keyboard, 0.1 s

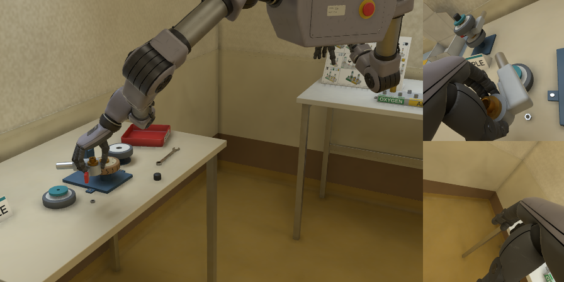R 450 412 1908, 0 100 0, -34 0 94, 96, tips 15 -12 123, 26 105 124, 5 106 125, -16 106 122, -40 102 103. L -353 605 1320, 1 100 1, 98 -1 17, 35, tips 15 -22 124, 23 -72 125, 5 -73 125, -13 -70 121, -32 -67 110. Base. Camera 737, 0 37 93, 100 0 0

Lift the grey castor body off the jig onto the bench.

L> f18 s16 q4 x15 thumb -2 1 0 middle 0 -1 1
